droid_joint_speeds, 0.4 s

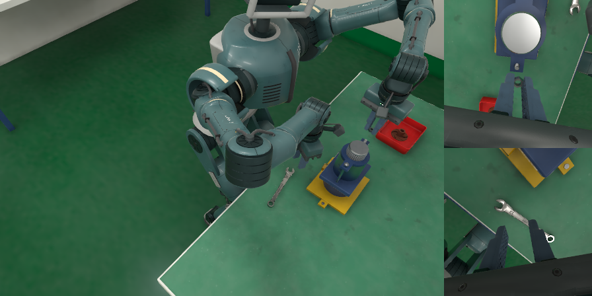R joints 117 33 -111 135 -77 71 37, 285 -98 124, 0 0 -100, 86 -51 0, 30. L joints 121 23 -102 101 118 -87 157, 404 50 239, -1 0 -100, -99 11 1, 12. Torso joints 334. Base. Camera 488 -670 912, -41 45 -79, 74 68 0

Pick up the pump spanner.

[-0.31, -0.08, -0.30, 0.13, -0.61, -0.20, -1.05, 0.73, 0.00, -0.02, 0.00, 0.00, 0.00, 0.01, 0.01, 1.00, 0.001, 0.000, 0.000, 0.000]
